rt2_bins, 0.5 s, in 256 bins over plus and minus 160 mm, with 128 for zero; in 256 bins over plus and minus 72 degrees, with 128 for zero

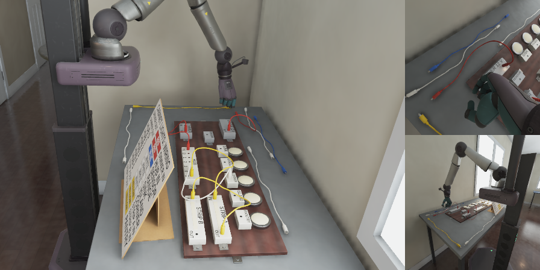R 549 222 898, -1 55 -84, 26 -81 -53, 9, tips 18 30 107, 18 64 108, 7 44 74, -10 40 66, -22 39 60. Base. Camera 223 -1281 1510, 13 88 -46, 99 -11 6

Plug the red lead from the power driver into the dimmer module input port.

0 152 155 108 118 97 182 232 128 128 128 128 128 128 128 128 128 128 128 128 128 128 128 128 128 128
